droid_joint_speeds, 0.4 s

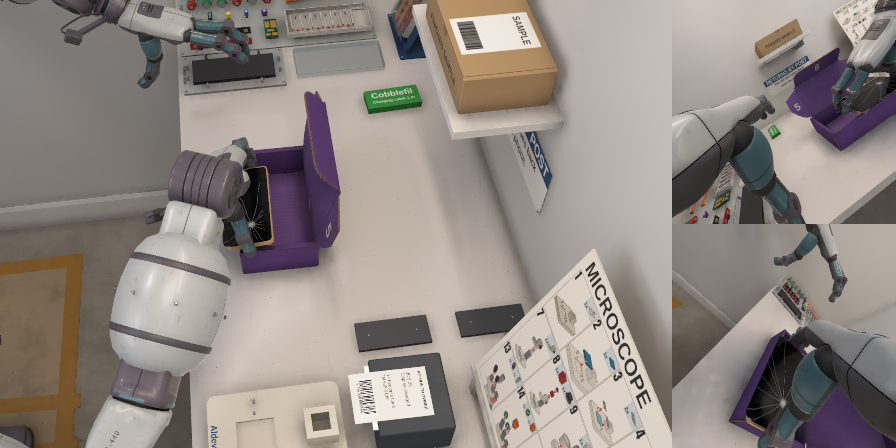R joints 94 25 -54 105 69 -74 -28, 733 85 94, 29 3 -96, 3 100 4, 119, tips 22 -31 143, 30 143 146, 6 143 147. L joints 41 85 -8 130 53 -41 43, 668 354 146, 34 -15 -93, -91 19 -37, 119, tips 21 44 130, 30 -160 130, 6 -160 131. Torso joints 327. Base. Camera 759 -731 1132, 9 59 -81, 99 -15 0

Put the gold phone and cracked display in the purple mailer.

[0.04, -0.12, -0.03, -0.13, -0.02, 0.02, -0.06, 0.00, 0.000, 0.000, 0.000, 0.000, 0.000, 0.000, 0.000, 0.000, 0.000, 0.01, -0.01, 0.00, 0.00, 0.00, 0.00, -0.01, 0.00, 0.000, 0.000, 0.000, 0.000, 0.000, 0.000, 0.000, 0.000, 0.000, 0.000, 0.000, 0.000, 0.000]
